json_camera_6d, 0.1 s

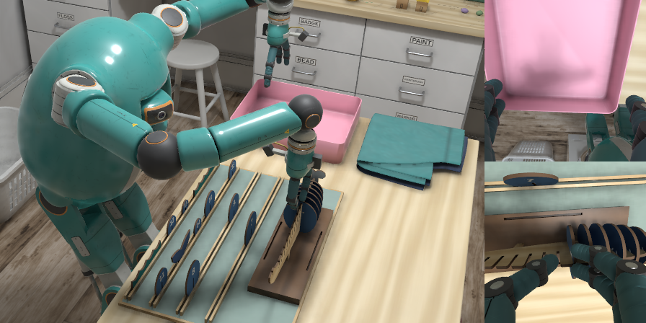R 120 82 1521, -2 77 63, 33 -59 73, 12, tips 0 -16 146, 12 14 147, -12 13 145. L 93 -256 1921, -3 82 57, -34 52 -78, 126, tips 0 75 145, 12 -74 147, -12 -74 147. Base. Camera 1062, 4 -82 -57
{"right": {"position": [0.120, 0.082, 1.521], "rotation": [-0.943, -0.228, 0.242, 0.332, -0.593, 0.734], "gripper": 0.012, "thumb": [0.000, -0.016, 0.146], "index": [0.012, 0.014, 0.147], "middle": [-0.012, 0.013, 0.145]}, "left": {"position": [0.093, -0.256, 1.921], "rotation": [0.942, 0.215, -0.259, -0.335, 0.524, -0.783], "gripper": 0.126, "thumb": [0.000, 0.075, 0.145], "index": [0.012, -0.074, 0.147], "middle": [-0.012, -0.074, 0.147]}, "base": [0.000, 0.000, 0.000]}

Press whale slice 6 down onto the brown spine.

{"right": {"position": [0.118, 0.082, 1.519], "rotation": [-0.931, -0.253, 0.265, 0.365, -0.582, 0.727], "gripper": 0.014, "thumb": [0.000, -0.016, 0.146], "index": [0.012, 0.014, 0.147], "middle": [-0.012, 0.015, 0.148]}, "left": {"position": [0.094, -0.255, 1.921], "rotation": [0.942, 0.216, -0.259, -0.335, 0.524, -0.783], "gripper": 0.126, "thumb": [0.000, 0.075, 0.145], "index": [0.012, -0.074, 0.147], "middle": [-0.012, -0.074, 0.147]}, "base": [0.000, 0.000, 0.000]}
